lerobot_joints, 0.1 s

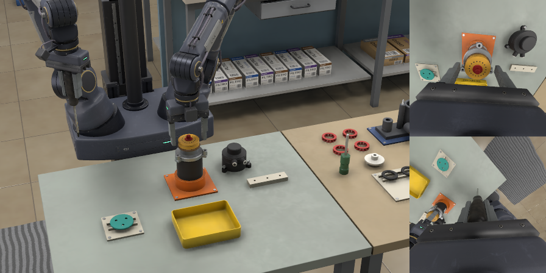R joints 46 -8 55 97 -13 90 -129, 338 -233 326, 0 0 -100, -67 -74 0, 29. L joints -18 27 13 102 -26 65 44, 409 66 161, 0 0 -100, 0 100 0, 80. Torso joints 530. Base. Camera 1968 -352 1146, -82 24 -52, 30 95 -2
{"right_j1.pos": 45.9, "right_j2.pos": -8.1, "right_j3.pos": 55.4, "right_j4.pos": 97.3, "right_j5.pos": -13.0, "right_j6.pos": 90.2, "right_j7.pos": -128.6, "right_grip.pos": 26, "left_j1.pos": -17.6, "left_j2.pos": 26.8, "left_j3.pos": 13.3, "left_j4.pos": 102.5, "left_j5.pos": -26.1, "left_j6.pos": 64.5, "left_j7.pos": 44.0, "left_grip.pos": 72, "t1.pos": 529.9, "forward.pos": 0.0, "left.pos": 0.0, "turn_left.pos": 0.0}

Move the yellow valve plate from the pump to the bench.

{"right_j1.pos": 45.9, "right_j2.pos": -8.1, "right_j3.pos": 55.4, "right_j4.pos": 97.3, "right_j5.pos": -13.0, "right_j6.pos": 90.3, "right_j7.pos": -128.6, "right_grip.pos": 17, "left_j1.pos": -17.6, "left_j2.pos": 27.2, "left_j3.pos": 13.1, "left_j4.pos": 103.1, "left_j5.pos": -26.4, "left_j6.pos": 63.5, "left_j7.pos": 44.3, "left_grip.pos": 72, "t1.pos": 529.9, "forward.pos": -0.1, "left.pos": 0.0, "turn_left.pos": 0.0}
